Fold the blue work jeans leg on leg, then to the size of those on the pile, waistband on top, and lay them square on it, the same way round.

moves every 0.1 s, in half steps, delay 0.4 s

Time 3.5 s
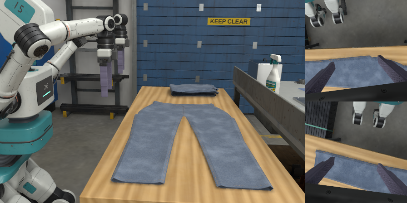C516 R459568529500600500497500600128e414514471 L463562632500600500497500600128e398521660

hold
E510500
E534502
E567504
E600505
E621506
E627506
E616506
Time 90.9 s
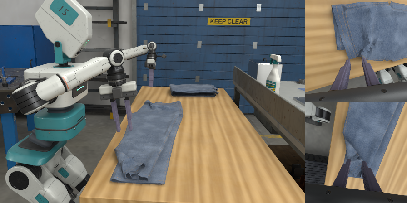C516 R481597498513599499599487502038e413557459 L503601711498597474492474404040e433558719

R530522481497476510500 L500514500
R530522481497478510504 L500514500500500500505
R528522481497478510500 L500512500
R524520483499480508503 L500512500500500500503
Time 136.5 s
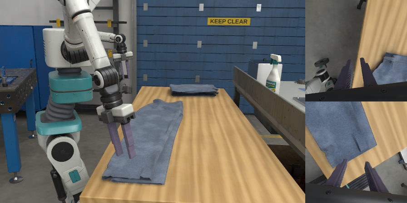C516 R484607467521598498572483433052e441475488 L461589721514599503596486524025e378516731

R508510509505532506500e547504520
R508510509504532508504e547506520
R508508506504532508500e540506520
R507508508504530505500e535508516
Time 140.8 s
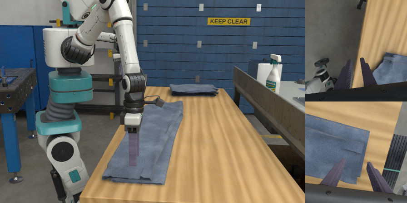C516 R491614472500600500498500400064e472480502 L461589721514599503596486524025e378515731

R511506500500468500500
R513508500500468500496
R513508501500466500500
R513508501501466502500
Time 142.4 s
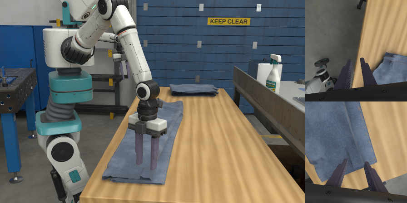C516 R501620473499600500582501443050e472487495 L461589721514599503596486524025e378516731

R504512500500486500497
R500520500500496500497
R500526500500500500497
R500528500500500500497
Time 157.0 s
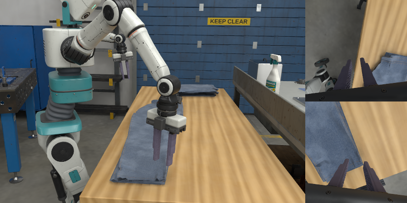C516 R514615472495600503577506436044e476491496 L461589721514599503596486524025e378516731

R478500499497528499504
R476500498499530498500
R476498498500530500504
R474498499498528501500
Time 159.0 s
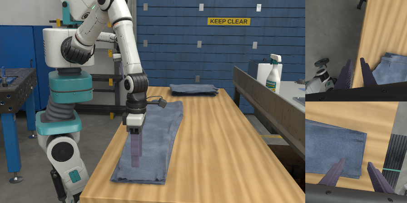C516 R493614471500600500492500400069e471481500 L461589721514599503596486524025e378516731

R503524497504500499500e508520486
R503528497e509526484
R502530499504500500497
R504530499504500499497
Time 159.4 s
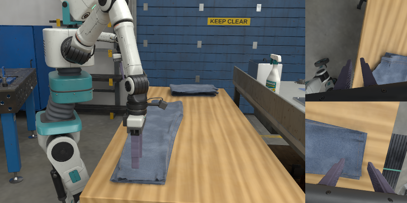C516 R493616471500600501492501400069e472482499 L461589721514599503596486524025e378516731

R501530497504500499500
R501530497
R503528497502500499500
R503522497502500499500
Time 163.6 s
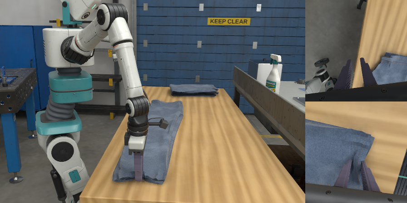C516 R495631474501599513492513401024e472496489 L461589721514599503596486524025e378516731

hold
R499504509502500499494
R500504513
hold
hold
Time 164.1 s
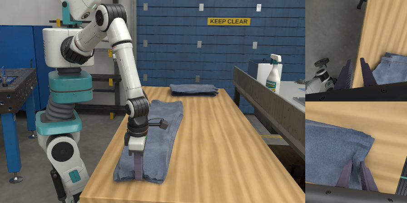C516 R495631475501599515492515401024e472496488 L461589721514599503596486524025e378516731

R499504503500500500494
hold
R499506503501500502495
hold
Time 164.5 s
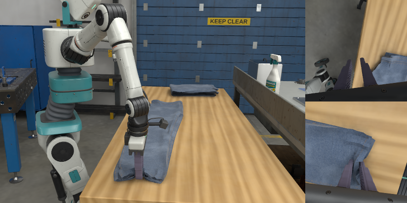C516 R495631476502599516492516402019e472496488 L461589721514599503596486524025e378516731

hold
hold
R499506503500500500495
hold
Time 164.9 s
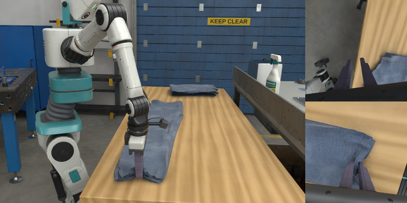C516 R495631476501599516492516402014e472496488 L461589721514599503596486524025e378516731

R499506503500500500504
hold
hold
R499498503502500499504
R499488503504500500500
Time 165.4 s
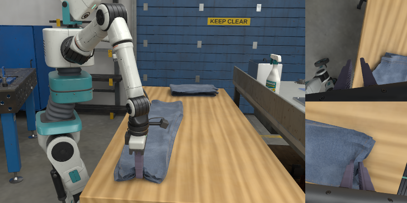C516 R495631476501599515492515401013e472496488 L461589721514599503596486524025e378516731

R499478503506500500504
R500470504
R500464506504500500504
R500460506504500500500
R501460508506500500500e493472515
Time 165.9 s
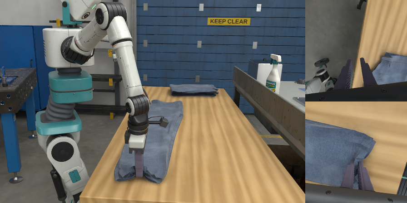C516 R495629476501599517492517402011e471495488 L461589721514599503596486524025e378516731

R500460511
R500460513504500500500
R501460515
R501464515502500499500
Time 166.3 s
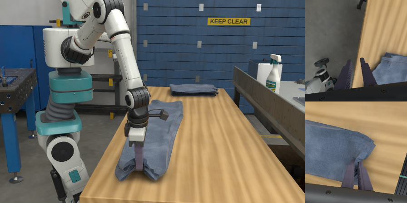C516 R495622477502598520492520402010e469490490 L461589721514599503596486524025e378516731

R502468516502500499500
R501474515
R500480511503500501500
R500488506
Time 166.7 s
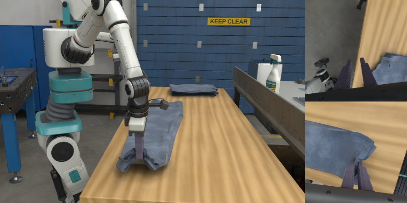C516 R495613480502597523492523403010e467483494 L461589721514599503596486524025e378516731

hold
hold
hold
hold
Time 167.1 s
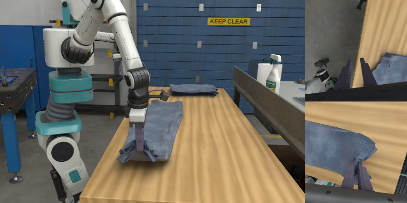C516 R495607483502597524492524403010e466479497 L461589721514599503596486524025e378516731

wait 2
Re488500490
Re475502479
Re469504473
Re466506472
Re467506474
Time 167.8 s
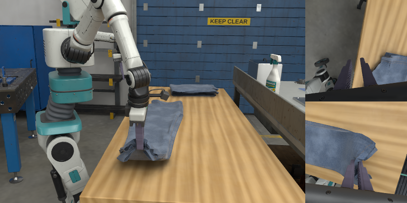C516 R495607483501597524492524403010e466478497 L461589721514599503596486524025e378516731

Re469508475
Re468510476
Re468512476
Re468514476
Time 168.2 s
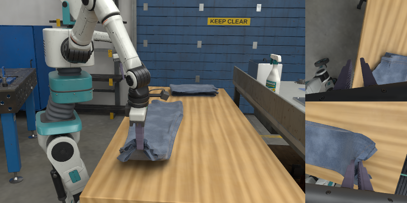C516 R495607483502597524492524403010e459479492 L461589721514599503596486524025e378516731

Re468514476
Re468516476
Re468518476
Re468520478
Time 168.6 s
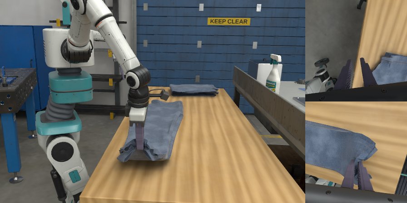C516 R495607483502597524492524403010e452482486 L461589721514599503596486524025e378516731

Re468522478
Re468524478
Re468526478
Re469530480
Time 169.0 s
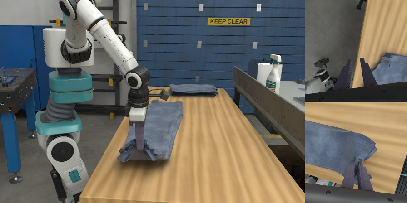C516 R495607483502597524492524403010e445485481 L461589721514599503596486524025e378516731

Re470530481
Re472532481
Re474534482
Re475536484
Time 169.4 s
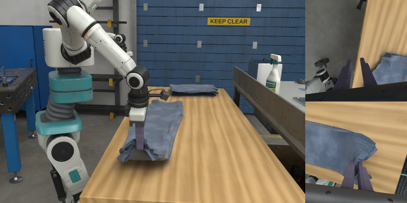C516 R495607483502597524492524403010e439491476 L461589721514599503596486524025e378515731

Re473538484
R500498500e474538486
Re476540488
Re479540489
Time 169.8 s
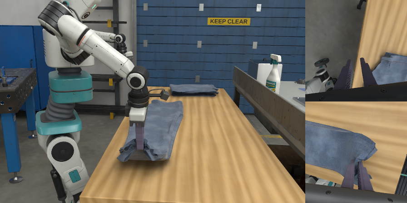C516 R495607483501597524492524403010e433498472 L461589721514599503596486524025e378515731

Re481542490
Re479544491
Re480546492
Re483548494
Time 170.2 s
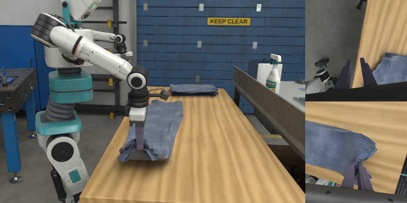C516 R495607483502597524492524403010e427507469 L461589721514599503596486524025e378516731

R500490506
R501476515497500499500e489510500
R500466523
R502460529498500501500
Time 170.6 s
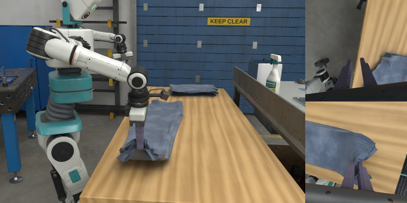C516 R495607483502597524492524403010e423516467 L461589721514599503596486524025e378516731

R504458533498500501500
R502456535496500501500
R502452540496500501500
R504452545494500500500
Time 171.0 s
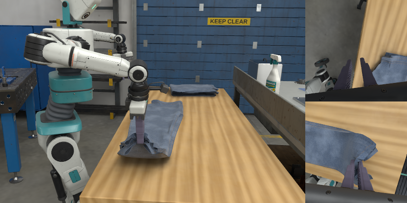C516 R495601487502597523492523403010e420520467 L461589721514599503596486524025e378516731

R505454549494500500500
R505456554494500500500e527506498
R503458561492500501500
R505462564490500502500
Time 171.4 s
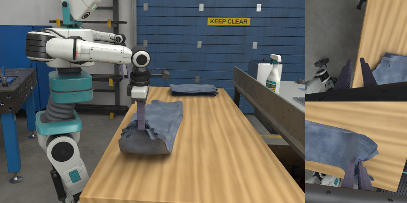C516 R496591495502598519492519402010e421518467 L461589721514599503596486524025e378515731

R506468568488500502500
R507470570488500502500
R506472573488500502500
R504474575485500501500
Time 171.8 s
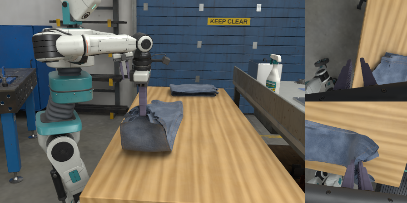C516 R497582507502599512492513401010e427519466 L461589721514599503596486524025e378516731

R507478576484500502504
R507482576484500502500
R505488577484500502500e622534566 Le502500499
R504492575484500502500e611510574 Le500502500
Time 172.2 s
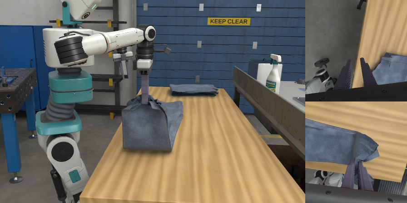C516 R498575523500600502492503400009e443521468 L461589721514599503596486524025e378516731

R506496574482500503500e598480579 Le500500500
R506504574479500501500e587466585
R506512573479500501500e577466593
R505518571479500501500e568472596
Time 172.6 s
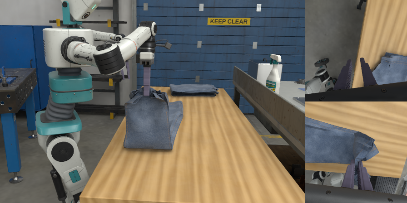C516 R499572540499599490492490401009e470529478 L461589721514599503596486524025e378515731

R505522571479500501500e559474602
R504528569481500501500e548474600
R505530564481500501500e538480601
R504532563479498501500e531488606
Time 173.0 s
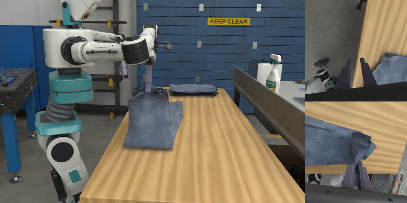C516 R501574555497596473492473404009e490523497 L461589721514599503596486524025e378516731

R503534561479498501500e522486605
R504532556479500501500e512480607
R505534554481500501500e503478606
R504538550481500501500e495484608
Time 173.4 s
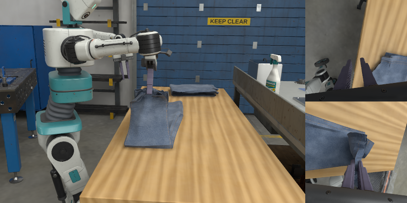C516 R502580570496591458493458410009e501518520 L461589721514599503596486524025e378515731

R504540545481500501500e488490607
R503542542481498501500e482498601
R502544540484498502500e478508596
R502544535485500501504e478526585
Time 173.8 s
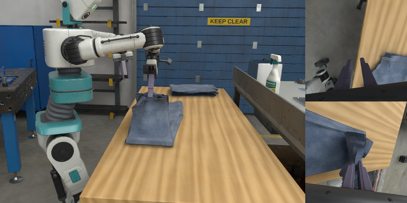C516 R503588582495582444494443418009e504514544 L461589721514599503596486524025e378516731

R503544531485500499500
R503544526485500499500
R503542525485498501500
R501542521485498501500
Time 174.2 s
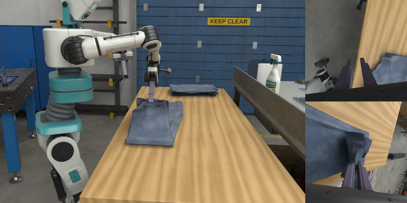C516 R503597591494573432495432427009e501514567 L461589721514599503596486524025e378516731

R501540519487500500500
R502538516489500500500
R502534512489498500500
R502532510489498500500
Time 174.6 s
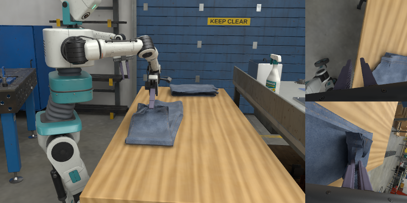C516 R504606597494565424495424435008e496525581 L461589721514599503596486524025e378516731

R500522506
R501510502497500499500
hold
R500500500
